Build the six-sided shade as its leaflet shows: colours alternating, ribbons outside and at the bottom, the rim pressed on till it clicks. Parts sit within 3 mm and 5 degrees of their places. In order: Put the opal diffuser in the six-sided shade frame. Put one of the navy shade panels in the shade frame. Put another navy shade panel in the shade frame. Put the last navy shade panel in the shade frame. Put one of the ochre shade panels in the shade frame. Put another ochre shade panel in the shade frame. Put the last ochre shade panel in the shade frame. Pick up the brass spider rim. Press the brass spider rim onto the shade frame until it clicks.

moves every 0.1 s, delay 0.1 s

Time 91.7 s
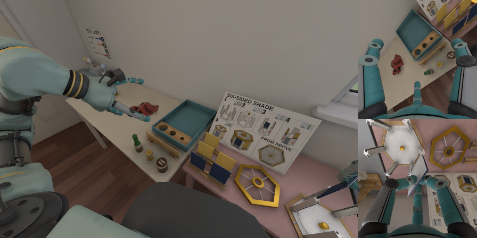C541 R624594286500600501461499592000t500491646i505505644m496505645e643554221 L461558337550568554562515423142t500582647i571459647m429459647e377562308

R500556498
R499550498
R499540498
R499529499
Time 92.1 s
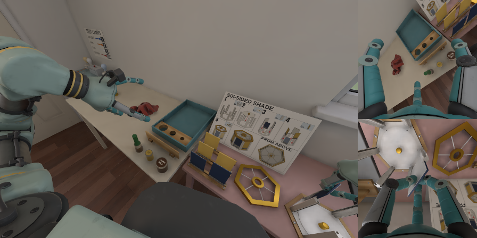C541 R624616284499600501462499592000t500491646i505505644m496505645e642565216 L461563335550568553562515423142t500582647i571459647m429459647e377567307

R499519499
R500511499
hold
hold
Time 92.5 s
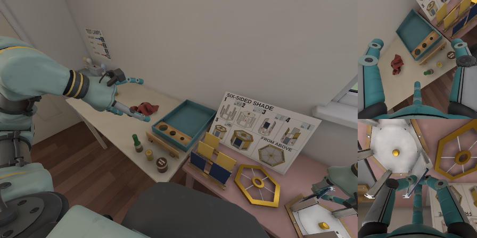C541 R624624284499600501462499592000t500491646i505505644m496505645e642567215 L461563335550568553562515423142t500582647i571459647m429459647e377567307

hold
hold
R499498499t500524484i473483476m528482474
R499497499t500509496i490494494m511493493
Rt500499500i501500500m499500500
